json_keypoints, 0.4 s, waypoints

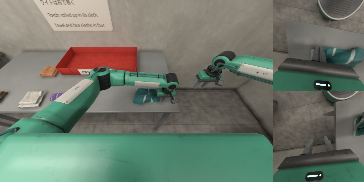R 503 -425 138, -1 1 -100, 0 100 1, 40. L 457 -190 39, 0 0 -100, 0 100 0, 2. Base. Head 0 55. Camera 127 -4 626, 57 0 -82, 0 -100 0
{"right": {"points": [503.7, -426.0, 258.1, 503.0, -454.9, 137.9, 502.8, -395.1, 138.4]}, "left": {"points": [456.1, -191.0, 158.9, 456.6, -179.2, 38.9, 456.5, -201.5, 38.8]}, "base": [0.0, 0.0, 0.000], "head": [0.000, 0.960]}

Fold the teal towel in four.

{"right": {"points": [503.9, -426.1, 258.4, 503.1, -452.8, 138.2, 503.0, -397.1, 138.7]}, "left": {"points": [490.5, -160.7, 198.8, 493.3, -148.8, 78.8, 488.8, -172.0, 78.7]}, "base": [0.0, -0.1, 0.000]}
